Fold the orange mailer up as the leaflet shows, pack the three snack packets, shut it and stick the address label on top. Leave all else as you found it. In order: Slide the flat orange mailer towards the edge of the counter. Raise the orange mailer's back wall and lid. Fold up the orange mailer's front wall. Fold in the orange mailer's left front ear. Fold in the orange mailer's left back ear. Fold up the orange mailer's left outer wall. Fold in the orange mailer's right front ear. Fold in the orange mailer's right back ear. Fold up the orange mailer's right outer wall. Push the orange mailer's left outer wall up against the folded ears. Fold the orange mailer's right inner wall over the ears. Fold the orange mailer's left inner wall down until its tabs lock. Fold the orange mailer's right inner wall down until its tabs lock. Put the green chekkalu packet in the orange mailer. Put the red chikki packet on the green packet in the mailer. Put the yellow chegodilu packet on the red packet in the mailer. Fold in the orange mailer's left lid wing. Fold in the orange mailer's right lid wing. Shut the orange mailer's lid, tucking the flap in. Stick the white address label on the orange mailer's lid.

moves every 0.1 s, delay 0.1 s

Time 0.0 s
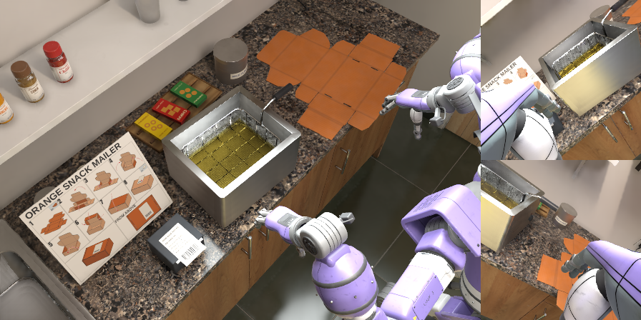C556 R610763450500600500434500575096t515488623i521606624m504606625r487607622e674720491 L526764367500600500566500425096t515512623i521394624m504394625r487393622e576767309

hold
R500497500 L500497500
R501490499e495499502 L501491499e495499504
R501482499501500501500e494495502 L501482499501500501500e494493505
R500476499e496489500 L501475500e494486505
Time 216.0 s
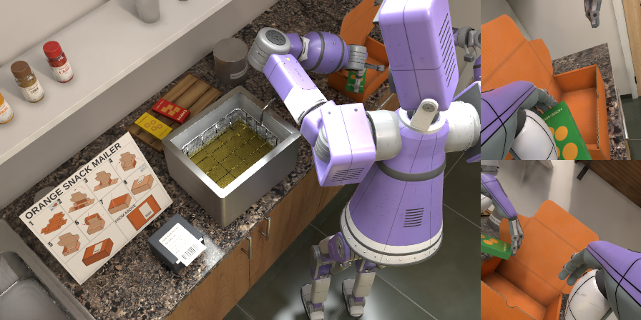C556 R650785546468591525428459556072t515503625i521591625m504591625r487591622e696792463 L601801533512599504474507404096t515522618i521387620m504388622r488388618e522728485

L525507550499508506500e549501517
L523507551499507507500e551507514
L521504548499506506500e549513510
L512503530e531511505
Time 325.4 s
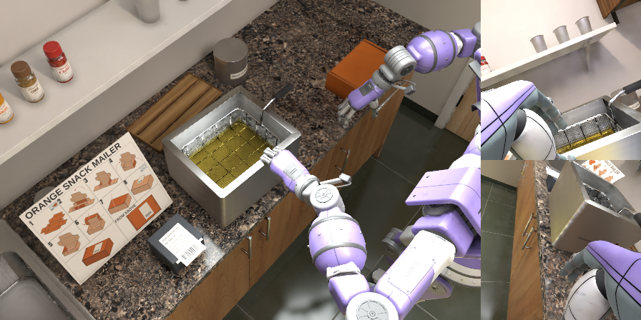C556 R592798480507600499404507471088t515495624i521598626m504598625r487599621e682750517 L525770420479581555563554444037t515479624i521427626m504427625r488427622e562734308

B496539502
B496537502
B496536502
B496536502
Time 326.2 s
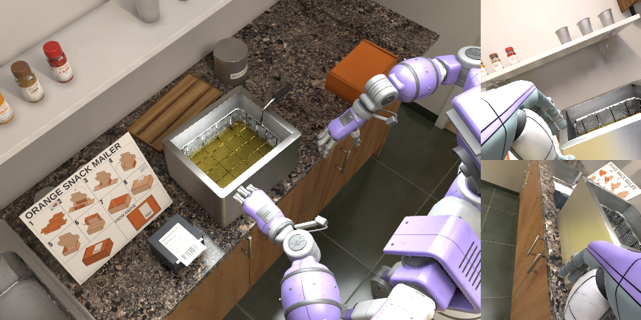C556 R573798451507600499405507470088t515495624i521598626m504598625r487599621e662750487 L507770390478581554563554445037t515479624i521427626m504427625r488427622e544734277

B497528501
B497527502
B497525502
B497524501
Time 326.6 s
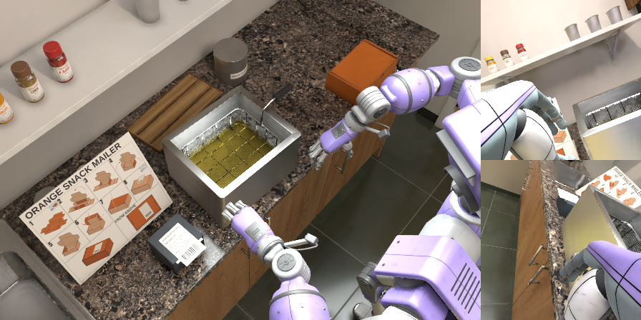C556 R567798442507600499405507470088t515495624i521598626m504598625r487599621e656750479 L502770381478581554564554445037t515479624i521427626m504427625r488427622e539734269

B497522501
B498519501
B498518501
B498516501
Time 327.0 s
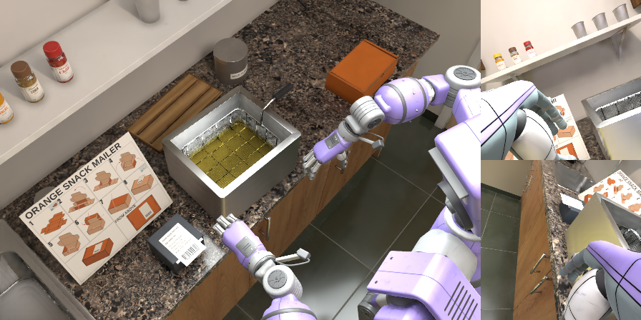C556 R562798433507600499405507469088t515495624i521598626m504598625r487599621e651750471 L497770372477581554564554446037t515479624i521427626m504427625r488427622e535734260

B499514501
B499511500
B499509500
B499507500
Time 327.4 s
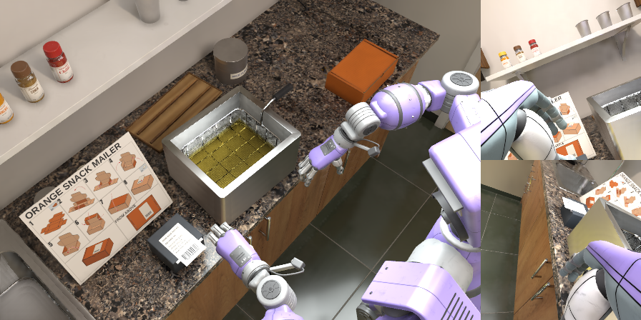C556 R559798429507600499405507469088t515495624i521598626m504598625r487599621e647750466 L494770367477581554564554446037t515479624i521427626m504427625r488427622e532734255

B499505501
B500503501
hold
hold
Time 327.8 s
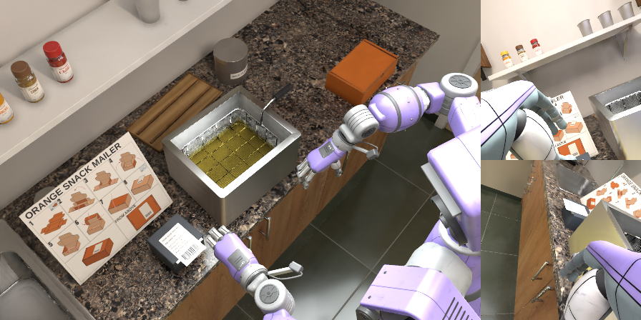C556 R558798427507600499405507469088t515495624i521598626m504598625r487599621e646750464 L493770365477581554564554446037t515479624i521427626m504427625r488427622e531734252

hold
hold
hold
L491519501499498505500
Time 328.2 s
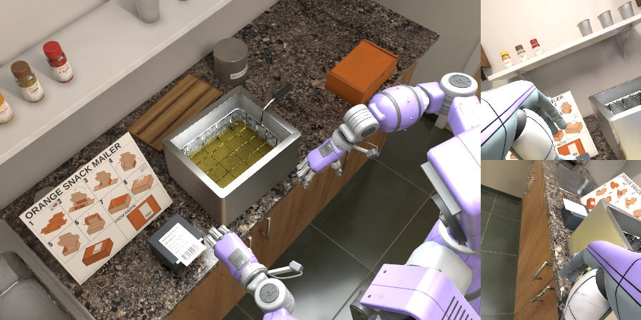C556 R558798427507600499405507469088t515495624i521598626m504598625r487599621e646750464 L493770366477581554564554446037t515479624i521427626m504427625r488427622e530734253

L482538503498495510500
L478546504497494511500
L477546503497494511500
L478546503498493512500
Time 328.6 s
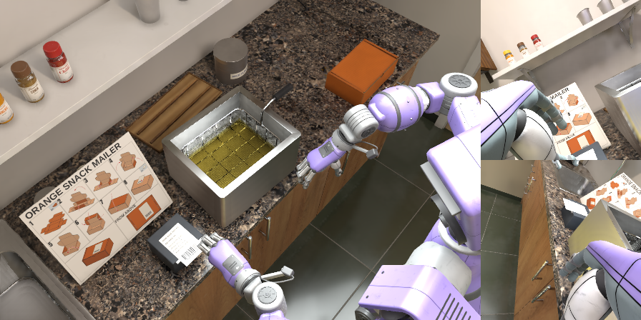C556 R558798427507600499405507469088t515495624i521598626m504598625r487599621e646750464 L485784367463579550560561448037t515479624i521427626m504427625r488427622e527743256

L480543503498494511500
L488527502498496507500
hold
hold
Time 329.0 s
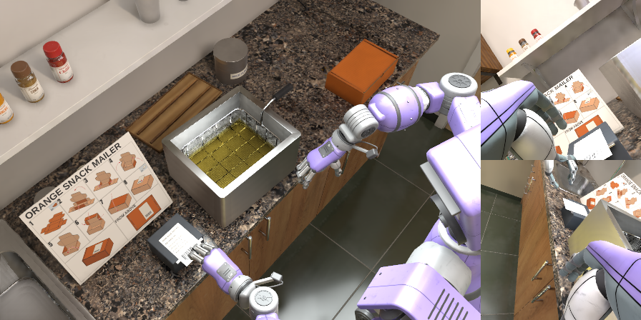C556 R558798427507600499405507469088t515495624i521598626m504598625r487599621e646750464 L478798368450574545555567450037t515479624i521427626m504427625r488427622e525757262

hold
L499511500505500506500t500498500i500503499m500503500r500502500
L500521500510499512500t500497500m500501500
L502527499513499514500t500490499i500507499m500502500
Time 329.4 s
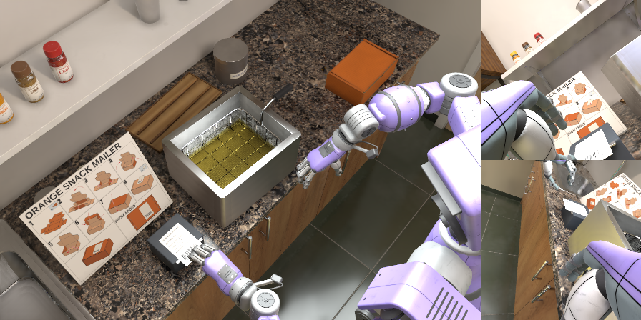C556 R558798427507600499405507469088t515495624i521598626m504598625r487599621e646750464 L477801368446569548551572454034t515478624i521429625m504429625r488428622e526759262

L501526500513500514500t500497500i500503500m500504500r500504500e511535511
L495528506512500513500t500497501i500503501m500505500r500505500e509537519
L488526513510500511500t500501500i500499500m500501500r500506500
L486520516507500508500t501492498i500504499m500502499r500505500
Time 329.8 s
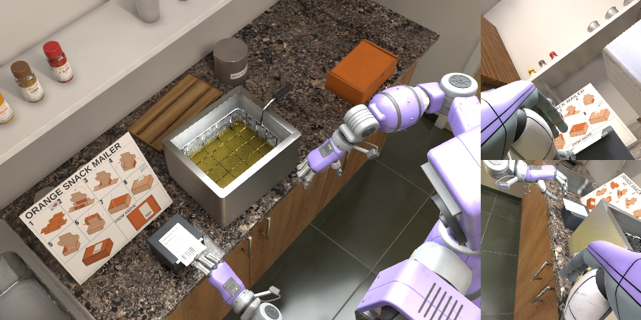C556 R558798427507600499405507469088t515495624i521598626m504598625r487599621e646750464 L476812370434547559536588469025t515473624i521433625m504433625r488433622e530775267

L486512515503500504500t500497500i500505500m500505500
L487505512501500502500i500503501m500504501
L489501509t499502501i500500501m500501500
L494500505t500493498i500504499m500502499
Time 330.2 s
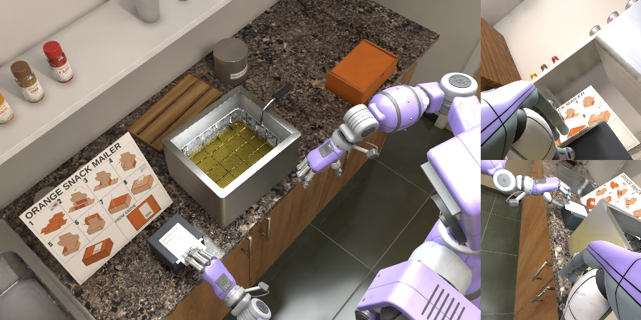C556 R558798427507600499405507469088t515495624i521598626m504598625r487599621e646750464 L470816376432540561530592473018t515470624i521437626m504436626r488437622e531784277

Lt500499500i500501500m500501500
Lt500496499i500504499m500502500
Lt501492498i500506498m500503499r500506500
Lt500498501i500504500m500504500r500505500
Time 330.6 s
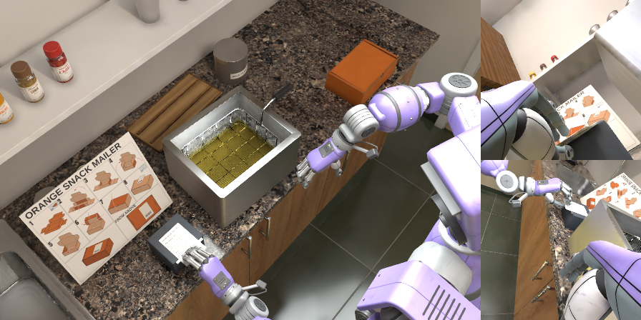C556 R558798427507600499405507469088t515495624i521598626m504598625r487599621e646750464 L469816376432540561530592473012t515466623i521440625m504438625r488437622e530784279

Lm500504501r500505500
Lt499501502i500501501m500503501r500505500
Lt500497500i500504500m500505500r500505500
Lt500495500i500504500m500506500r500505500
